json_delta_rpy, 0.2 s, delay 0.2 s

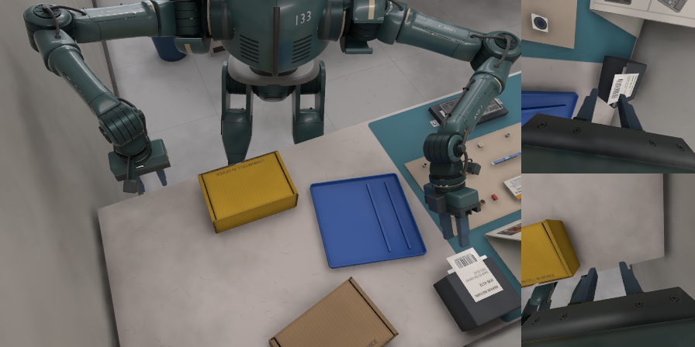R 454 -281 143, 1 0 -100, 35 -94 0, 40. L 560 399 97, 66 27 -71, 66 26 71, 36. Base. Camera 864 -18 865, -52 -2 -86, -2 100 -1

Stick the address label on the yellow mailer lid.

{"left": {"position": {"x": 11.0, "y": 2.6, "z": -5.1}}}
